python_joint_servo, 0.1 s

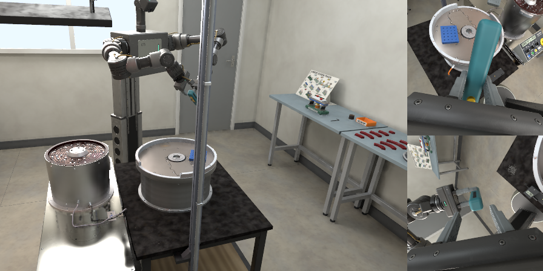R joints 81 38 -70 92 -68 29 141, 542 -118 1248, -14 76 -64, 11 -63 -77, 60. L joints 104 19 -124 107 -19 1 -83, 523 -12 1158, 11 -63 -77, -98 -18 0, 34. Torso joints 937. Base. Camera 1612 -1523 1711, -51 76 -39, 82 58 6
right.servo_j([1.422, 0.669, -1.216, 1.605, -1.192, 0.510, 2.464])
right.gripper.move(0.060)
left.servo_j([1.821, 0.340, -2.168, 1.860, -0.325, 0.015, -1.451])
left.gripper.move(0.034)
torso.move(0.937)
base.move(0.000, 0.000, 0.000)

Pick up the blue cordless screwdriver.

right.servo_j([1.420, 0.671, -1.214, 1.611, -1.190, 0.508, 2.466])
left.servo_j([1.823, 0.341, -2.167, 1.866, -0.325, 0.011, -1.449])
left.gripper.move(0.000)
base.move(0.005, 0.000, 0.123)
